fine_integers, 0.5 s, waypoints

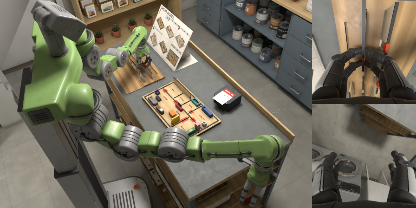R 624 -464 299, 0 0 -100, 76 64 0, 126, tips 18 -74 147, 18 74 147, -18 74 147, -18 -74 147. L 385 650 66, 0 0 -100, -96 -26 0, 0, tips 18 6 146, 18 -10 146, -18 -10 146, -18 7 146. Base. Camera 244 -926 1353, 8 68 -73, 97 -21 -10
62369,-46445,29860,-13251,-28482,-38,12610,1842,-7383,14667,1842,7365,14673,-1842,7365,14673,-1842,-7365,14673,38535,65033,6553,24948,-19049,14,47,1818,633,14643,1842,-1014,14597,-1842,-990,14598,-1842,661,14572,0,0,0

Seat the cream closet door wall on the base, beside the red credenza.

62359,-46450,29864,-13247,-28475,-51,12610,1842,-7381,14669,1842,7362,14675,-1842,7362,14674,-1842,-7362,14675,39963,60806,13200,24955,-19047,21,0,1818,-746,13958,1842,906,13662,-1842,937,13646,-1842,-1047,13662,-1,-9,-2
